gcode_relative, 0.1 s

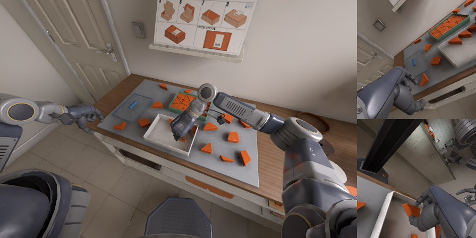R 406 28 96, 15 21 -97, -81 59 0, 14, tips 15 25 124, 16 63 126, 7 45 63, -10 43 56, -22 42 51. L 382 380 170, 0 0 -100, -98 17 0, 28, tips 15 -17 124, 15 -76 125, 6 -43 74, -10 -40 66, -21 -39 59. Base. Head 5 50. Camera 110 8 576, 64 5 -77, 9 -100 0

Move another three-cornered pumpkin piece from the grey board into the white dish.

T1 G91 G1 X0.1 Y-0.5 Z-4.3 A0.0 B0.0 C0.0 S0.0
T2 G91 G1 X0.0 Y0.0 Z0.0 A0.0 B0.0 C0.0 S27.5
